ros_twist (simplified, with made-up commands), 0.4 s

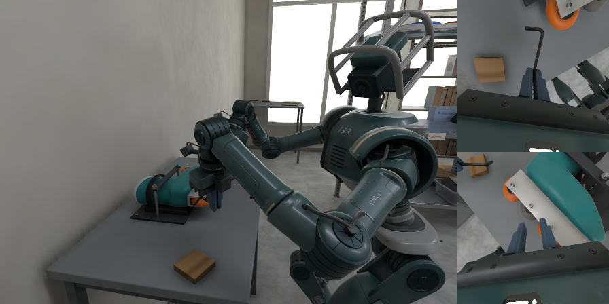R 503 47 146, 30 48 -82, 86 -51 1, 26. L 466 291 120, 5 -26 -97, -64 -75 16, 4. Base. Camera 330 831 438, 18 -94 -30, -98 -18 -1

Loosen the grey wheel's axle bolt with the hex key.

right_twist: {linear: {x: 0.000, y: 0.000, z: 0.000}, angular: {x: 0.00, y: 0.00, z: 0.00}}
right_gripper: {position: 0.026}
left_twist: {linear: {x: 0.040, y: -0.149, z: 0.073}, angular: {x: -0.78, y: 0.73, z: -0.30}}
left_gripper: {position: 0.000}
cmd_vel: {linear: {x: 0.000, y: 0.000}, angular: {z: 0.000}}
